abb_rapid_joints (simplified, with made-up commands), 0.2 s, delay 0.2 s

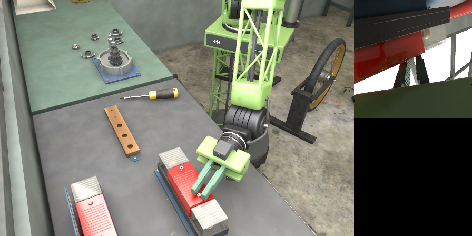R joints -19 52 106 -151 61 -11, 1041 233 1026, 98 -11 -16, 11 99 0, 14. Torso joints 706. Base. Camera 1406 381 1566, -68 -36 -64, -47 88 0
MoveAbsJ [-19.3,52.1,106.0,-150.8,61.3,-10.8], v10, fine, tool0;
g_MoveTo 13.5;
Set_torso [706.1];
Set_base [0.0,0.0,0.0];

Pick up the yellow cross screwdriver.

MoveAbsJ [-19.2,51.3,106.2,-150.7,60.8,-11.0], v60, fine, tool0;
